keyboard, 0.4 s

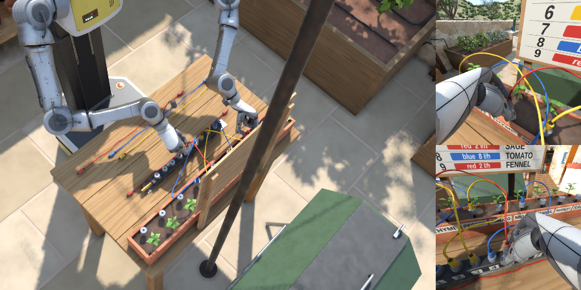R 59 1632 852, 54 82 18, 29 2 -96, 0, tips 18 40 122, 19 64 124, 7 49 67, -11 47 60. L 289 1570 886, 0 81 -59, -100 -1 -3, 0, tips 18 -41 122, 18 -65 124, 7 -49 67, -11 -47 59. Base. Camera 1708, 10 88 47, 99 -11 0

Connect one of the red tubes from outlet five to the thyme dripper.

R> a1 s1
